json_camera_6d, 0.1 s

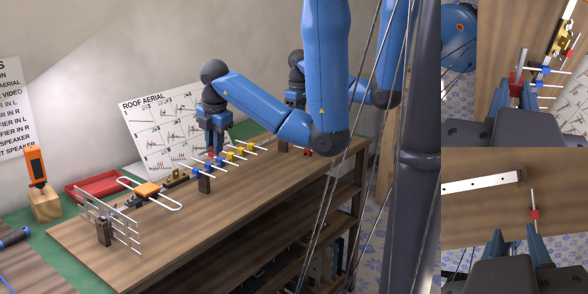R 278 -92 1517, 4 93 38, 68 -30 67, 36. L -17 -1 1173, -1 82 57, -74 -39 55, 19. Base. Camera 666, -4 -92 -38
{"right": {"position": [0.278, -0.092, 1.517], "rotation": [-0.730, -0.231, 0.643, 0.682, -0.298, 0.668], "gripper": 0.036}, "left": {"position": [-0.017, -0.001, 1.173], "rotation": [-0.673, 0.419, -0.609, -0.740, -0.391, 0.548], "gripper": 0.019}, "base": [0.000, 0.000, 0.000]}

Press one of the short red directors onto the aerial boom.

{"right": {"position": [0.314, -0.080, 1.537], "rotation": [-0.731, -0.228, 0.643, 0.680, -0.307, 0.666], "gripper": 0.036}, "left": {"position": [0.000, -0.028, 1.204], "rotation": [-0.802, 0.357, -0.479, -0.597, -0.470, 0.650], "gripper": 0.000}, "base": [0.000, 0.000, 0.000]}
